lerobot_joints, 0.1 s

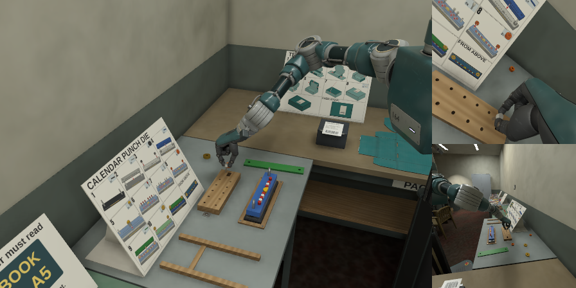R joints 63 71 -94 110 28 -59 92, 501 -332 895, 1 1 -100, 88 -47 0, 0, tips 15 34 124, 16 56 125, 6 44 65, -10 41 57, -21 40 52. Torso joints 792. Base. Camera 676 831 1632, -10 -87 -49, -99 12 0
{"j1.pos": 62.6, "j2.pos": 70.7, "j3.pos": -94.0, "j4.pos": 109.6, "j5.pos": 28.1, "j6.pos": -59.2, "j7.pos": 92.1, "grip.pos": 0, "thumb_x.pos": 14.9, "thumb_y.pos": 34.4, "thumb_z.pos": 124.3, "index_x.pos": 16.1, "index_y.pos": 55.6, "index_z.pos": 125.4, "middle_x.pos": 6.4, "middle_y.pos": 44.0, "middle_z.pos": 64.6, "ring_x.pos": -9.7, "ring_y.pos": 41.2, "ring_z.pos": 57.3, "little_x.pos": -21.3, "little_y.pos": 40.3, "little_z.pos": 51.8, "t1.pos": 792.2, "forward.pos": 0.0, "left.pos": 0.0, "turn_left.pos": 0.0}

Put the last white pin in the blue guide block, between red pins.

{"j1.pos": 60.4, "j2.pos": 73.9, "j3.pos": -95.5, "j4.pos": 119.4, "j5.pos": 23.2, "j6.pos": -63.9, "j7.pos": 98.0, "grip.pos": 0, "thumb_x.pos": 15.8, "thumb_y.pos": 45.7, "thumb_z.pos": 120.9, "index_x.pos": 17.8, "index_y.pos": 45.2, "index_z.pos": 121.5, "middle_x.pos": 6.3, "middle_y.pos": 43.9, "middle_z.pos": 63.5, "ring_x.pos": -9.8, "ring_y.pos": 41.3, "ring_z.pos": 57.0, "little_x.pos": -21.1, "little_y.pos": 40.7, "little_z.pos": 51.7, "t1.pos": 792.5, "forward.pos": 0.0, "left.pos": 0.0, "turn_left.pos": 0.0}
